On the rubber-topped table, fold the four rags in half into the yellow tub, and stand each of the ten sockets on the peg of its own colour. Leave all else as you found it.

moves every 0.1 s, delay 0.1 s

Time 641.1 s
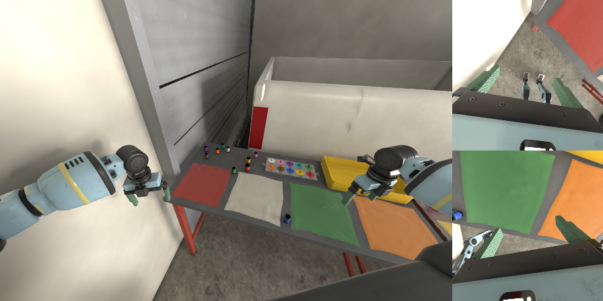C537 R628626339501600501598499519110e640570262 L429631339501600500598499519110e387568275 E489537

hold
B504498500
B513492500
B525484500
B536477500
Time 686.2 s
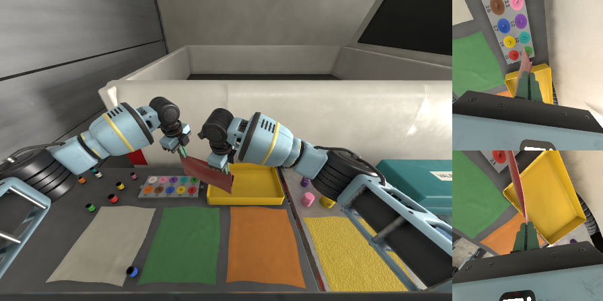C540 R501605346508598515544483588002e565566307 L457607367508598516544482588002e404561300 E500540

B504491500
B504491500
B504491500
B504492500
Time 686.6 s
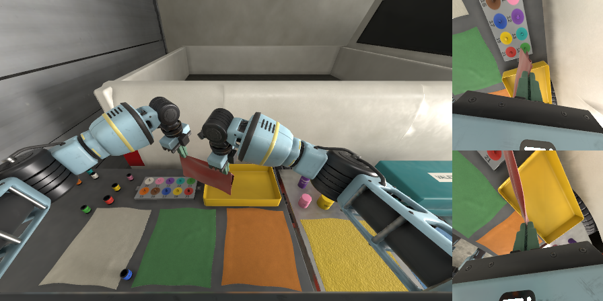C540 R501605346508598515544483588002e565566307 L457607367508598516544482588002e404561300 E500540

B503493500
B503494500
B503494501
B502495501
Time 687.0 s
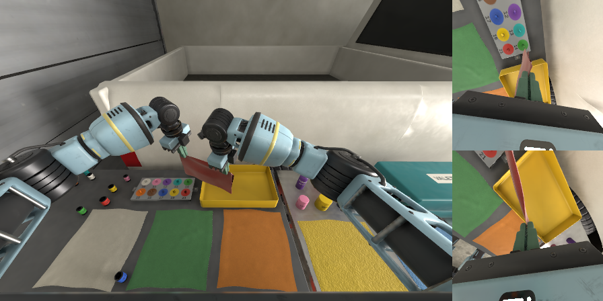C540 R501605346508598515544483588002e565566307 L457607367508598516544482588002e404561300 E500540

B502496500
B502496499
hold
B501498500
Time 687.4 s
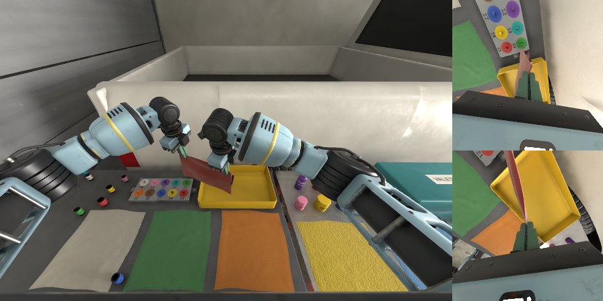C540 R501605346508598515544483588002e565566307 L457607367508598516544482588002e404561300 E500540

hold
hold
hold
hold
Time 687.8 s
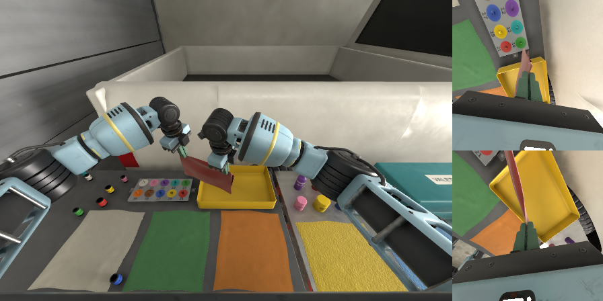C540 R501605346508598515544483588002e565566307 L457607367508598516544482588002e404561300 E500540

hold
hold
hold
hold
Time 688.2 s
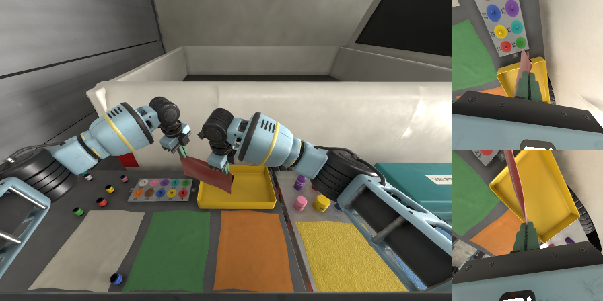C540 R501605346508598515544483588002e565566307 L457607367508598516544482588002e404561300 E500540

hold
hold
hold
hold
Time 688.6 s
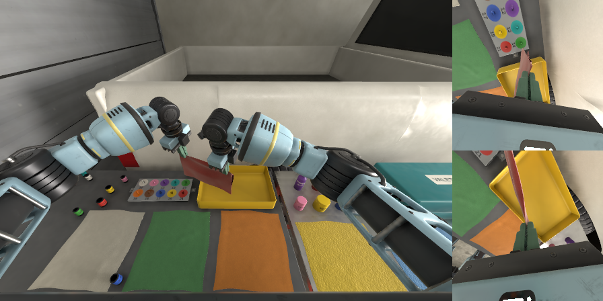C540 R501605346508598515544483588002e565566307 L457607367508598516544482588002e404561300 E500540

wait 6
R501500501 L501500501
R503500503500499500500 L503500501500499500500
R507501507501497500500 L505501502501497500500
R510501509502496499500 L507501504502496499500
R513501512502495499500 L510501505502495499500
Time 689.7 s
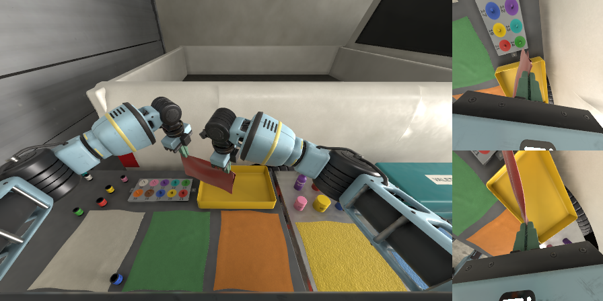C540 R503606348508598516541482589002e566566307 L459607368508598517542481589002e405561301 E500540

R516501515502494499500 L513501506502494499500
R519502518502493499500 L515502507502494499500
R519502519503493499500 L516502508502493499500
R520502520503493499500 L516502508503492499500
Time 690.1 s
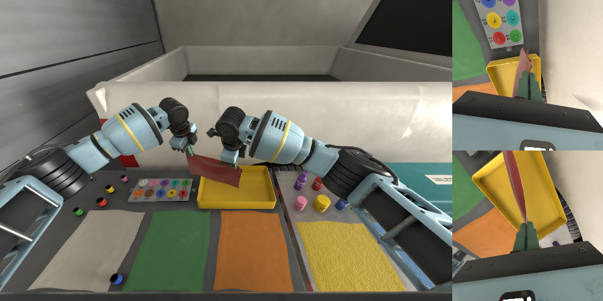C540 R509606354508598520533479592002e571565307 L464607371508598520534479591002e409562302 E500540

R520501520503492500500 L516502508503492500500
R520501520503492500500 L516502508503493500500
R520502520503493499500 L517501507503493499500
R519502520503493499500 L517502507504492499500
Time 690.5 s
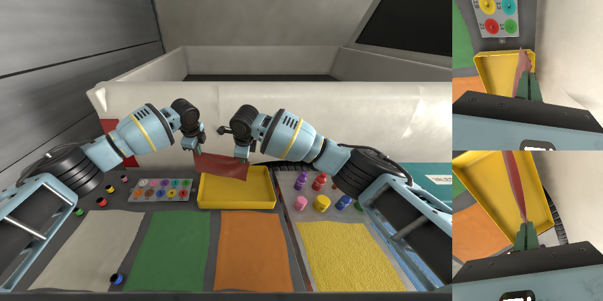C540 R519607364506597525521474594002e577564306 L472608375506597525522474594002e416562304 E500540

R519501520503493500500 L517502508503492499500
R519501521503492500500 L518502508503493500500
R519502521503492500500 L518501508503493500500
R518502519503493500500 L516502507503493500500
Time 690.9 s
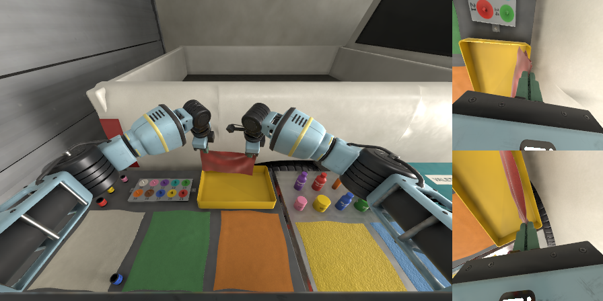C540 R527608373503595530510470595002e582564305 L480609378503595530511470595002e424563306 E500540

R515502517503494500500 L514501506503493500500e515496502
R512501514503495499500 L512501505503494499500
R510500511502496499500 L510500504502496499500
R507501507501497500500 L506501503501498500500
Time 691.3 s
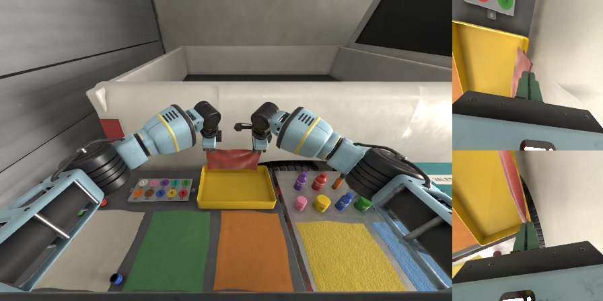C540 R534608380501594534501466594002e584564305 L485610381501594534502466594002e431562307 E500540

R504500504 L504500502
R501500502 L502500501500499500500
R500500501
hold
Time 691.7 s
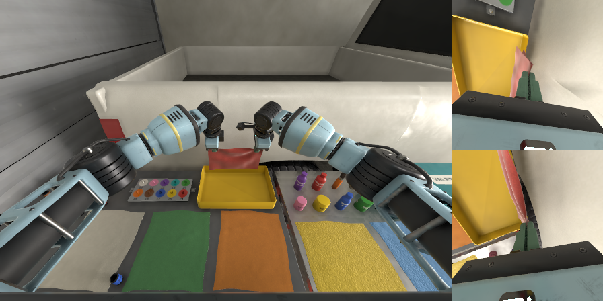C540 R535608381500594534500466594002e585564304 L487610381500594534500466594002e434562307 E500540

hold
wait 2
R500502500 L500502500
R500504501 L500505501
R501509502 L501509502
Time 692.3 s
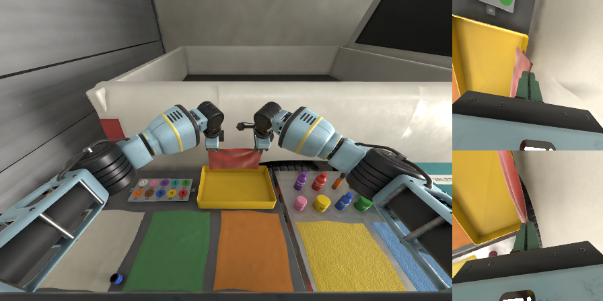C540 R535609382500594534500466594002e585564304 L487610381500594534500466594002e434562307 E500540

R502513503 L502512503
R502516504 L502516504
R502517504 L502518504
R502518503 L502519503
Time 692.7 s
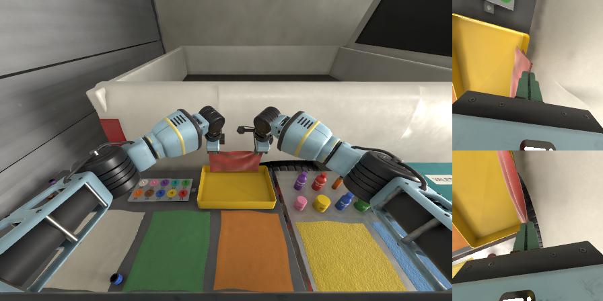C540 R536614383500594534500466594002e584566304 L488615383500594534500466594002e436564307 E500540

R502518502 L502518502
R501518497e503505498 L501517497
R501516492 L501516492
R501513488 L500514489
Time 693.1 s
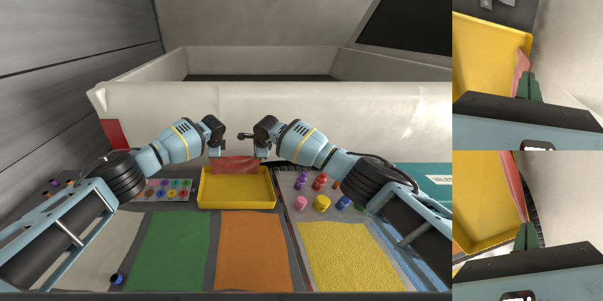C540 R537622383500594534500466594002e583569303 L488623383500594534500466594002e438568306 E500540

R500513486500499500500 L500513487
R500513485 L500512486e489506498
R500513485 L499513486
R500513486 L500513486
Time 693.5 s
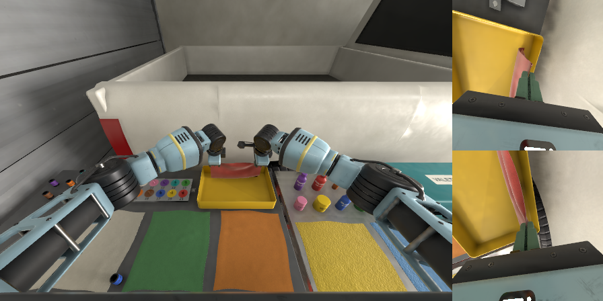C540 R537628377500594534499466594002e588573301 L489629377500594534500466594002e434572305 E500540

R500514486 L500513486
R500513486 L500513487
R500513486 L500514487
R500514487 L500514487
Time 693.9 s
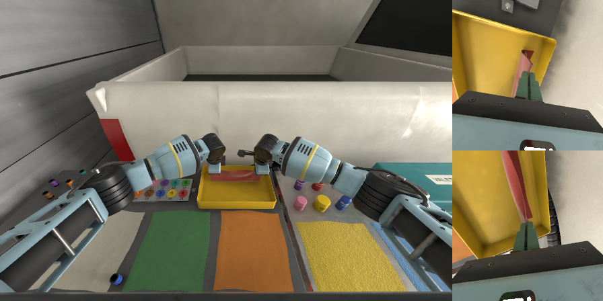C540 R537634371500594534499466594002e592576299 L489635371500594534500466594002e430576303 E500540

R500515487 L500514487
R500514487 L500514488
R500514488 L500514488
R500515488 L500515488e495506497
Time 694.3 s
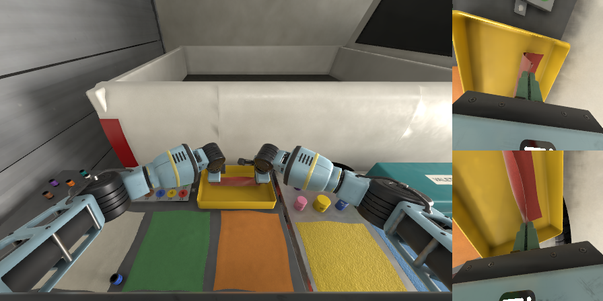C540 R537639366501594534499466594002e594580296 L489641366500594534500466594002e427580302 E500540

R500515488 L500515488e496505497
R500515488 L500515488
R500514488 L500514488
R500515487 L499515488501499500500
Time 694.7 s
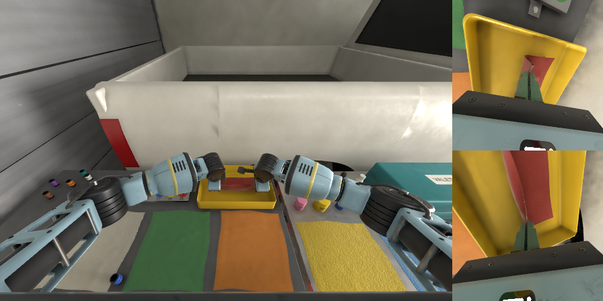C540 R537647360500594534499466594002e596583294 L489648360500594534500466594002e425583300 E500540

R500514488 L500514488
R500512489 L500513489500500500500
R500511490 L501511491
R500508493 L500508494
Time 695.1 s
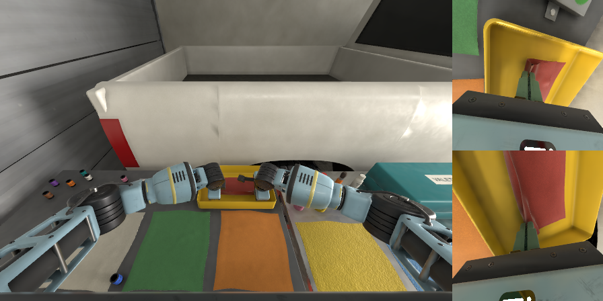C540 R537653355500594534499466594002e597587291 L489654355500594534500466594002e424587298 E500540

R500505495 L500504496
hold
L500501499
hold
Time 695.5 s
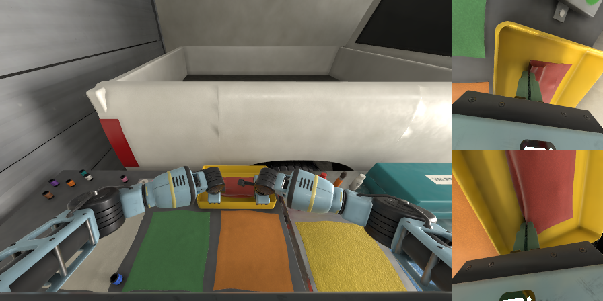C540 R537655353500594534499466594002e598588290 L489656353500594534500466594002e423588297 E500540

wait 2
R500500500500500500520 L500500500500500500520
hold
R500499500
hold
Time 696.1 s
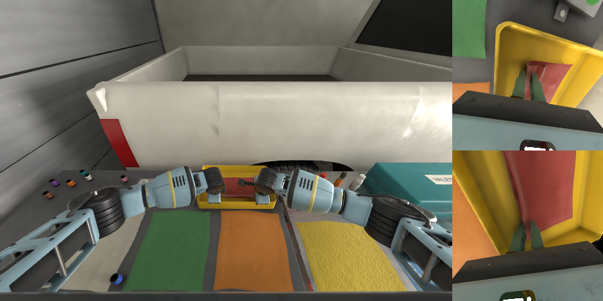C540 R537655353500594534499466594019e598588290 L489656352500594534500466594018e423588297 E500540

L500499500
hold
R500499499 L500498500
R500498499 L500498499
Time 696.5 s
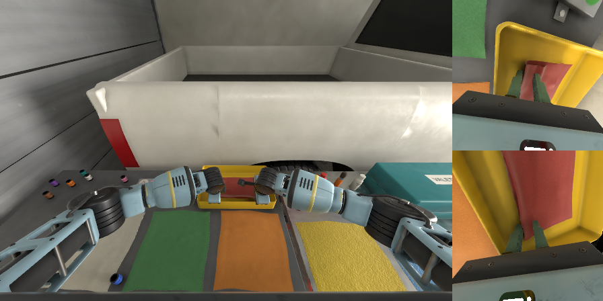C540 R537655353500594534499466594022e598588290 L489656352500594534500466594022e423588297 E500540

R500496500 L500497499
R500495500 L500495499
R500491499499500500500 L500490499499500500500
R500484497497500500500 L500484498498500500500e497490505
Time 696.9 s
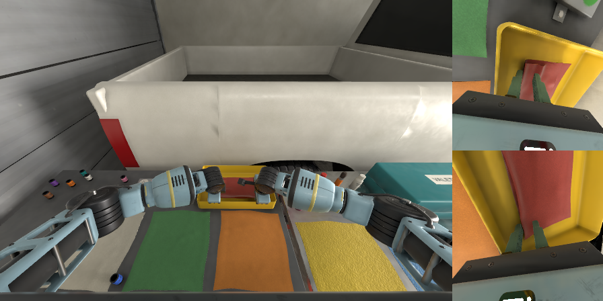C540 R537654352501594534499466594022e598587290 L489655352500594534500466594022e423588297 E500540

R500478497496500500500 L500478498497500500500
R500474497496500500500 L500474496495500500500
R500472495495500500500e503484506 L500471495494500500500
R500470495493500500500e502482507 L500470494493500500500
